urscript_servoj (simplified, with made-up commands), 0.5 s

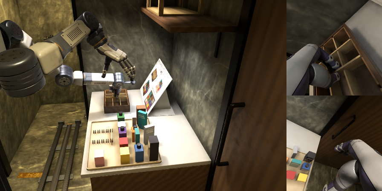R joints 92 4 -79 84 -126 93 -104, 587 91 447, 0 0 -100, 100 0 0, 96, tips 15 -12 123, 21 106 124, 4 106 125, -13 107 122, -28 104 102. L joints 26 28 8 49 -20 -83 85, 461 635 53, -14 3 -99, 27 -96 -7, 0, tips 16 -38 124, 24 -51 126, 7 -52 125, -10 -43 56, -22 -42 51. Torso joints 906. Base. Camera 743 -685 772, -6 88 -47, 100 8 1
right: servoj([1.5978, 0.0742, -1.3807, 1.4730, -2.1989, 1.6254, -1.8211])
right: rq_move(0)
right: set_thumb([0.015, -0.012, 0.123])
right: set_index([0.021, 0.106, 0.124])
right: set_middle([0.004, 0.106, 0.125])
right: set_ring([-0.013, 0.107, 0.122])
right: set_little([-0.028, 0.104, 0.102])
left: servoj([0.4513, 0.4954, 0.1385, 0.8527, -0.3545, -1.4567, 1.4859])
left: rq_move(255)
left: set_thumb([0.016, -0.038, 0.124])
left: set_index([0.024, -0.051, 0.126])
left: set_middle([0.007, -0.052, 0.125])
left: set_ring([-0.010, -0.043, 0.056])
left: set_little([-0.022, -0.042, 0.051])
set_torso([0.906])
set_base([0.000, 0.000, 0.0000])

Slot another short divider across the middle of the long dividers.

left: servoj([0.4593, 0.4919, 0.1347, 0.8225, -0.3597, -1.4354, 1.4977])
left: rq_move(254)
left: set_thumb([0.016, -0.039, 0.124])
left: set_index([0.024, -0.051, 0.125])
left: set_middle([0.006, -0.052, 0.124])
left: set_little([-0.021, -0.041, 0.051])
